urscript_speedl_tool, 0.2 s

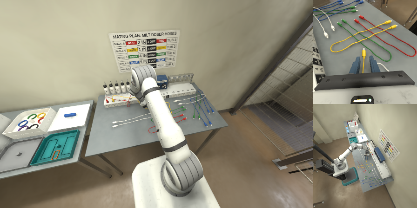R -22 689 592, 67 71 -20, -30 1 -95, 28. Base. Head -17 47. Camera 747, 0 73 68, 100 0 0

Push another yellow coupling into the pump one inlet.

speedl(in_tool([0.025, -0.010, 0.079, -0.06, 0.01, 0.06]), a=5)
rq_move(191)
set_base([0.000, 0.000, 0.00])
set_head([0.00, 0.00])
